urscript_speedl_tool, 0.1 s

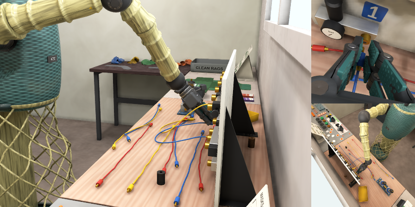R 246 446 1346, 68 71 -18, -27 1 -96, 13. Camera 527, 0 27 96, 100 0 0

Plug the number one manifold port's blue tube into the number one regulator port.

speedl(in_tool([0.018, 0.001, 0.014, -0.05, 0.08, 0.08]), a=5)
rq_move(255)
